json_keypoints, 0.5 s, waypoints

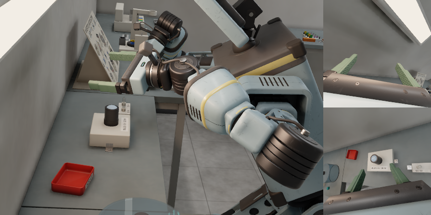R 467 -135 219, 49 45 -75, 32 -89 -32, 70. L 502 288 354, 94 -31 -13, -24 -90 36, 110. Camera 336 1323 698, 2 -92 -38, -99 -6 9
{"right": {"points": [408.3, -188.9, 309.5, 452.6, -95.3, 233.9, 481.4, -175.6, 205.0]}, "left": {"points": [388.5, 324.6, 369.8, 485.9, 229.4, 377.4, 517.3, 346.6, 330.7]}}

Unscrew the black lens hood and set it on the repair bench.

{"right": {"points": [484.9, -94.7, 287.5, 515.3, -36.0, 177.7, 503.8, -124.2, 164.2]}, "left": {"points": [388.3, 324.6, 370.1, 485.6, 229.2, 377.8, 517.2, 346.4, 331.1]}}
